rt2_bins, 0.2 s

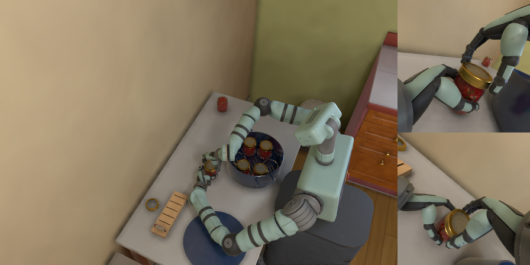R 541 48 932, 0 0 -100, 96 -27 0, 72, tips 12 -3 105, 18 82 105, 3 82 105. L 540 48 881, -39 -86 -33, -91 41 0, 60, tips 13 -5 105, 18 -78 106, 3 -78 105. Base. Camera 105 937 2345, 32 -57 -76, -90 -44 -4

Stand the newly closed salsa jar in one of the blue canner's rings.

0 128 128 128 129 127 210 12 128 128 128 128 128 128 128 128 128 128 128 128 128 128 128 113 128 128 128 128 128 128 128 128 128 128 128 128
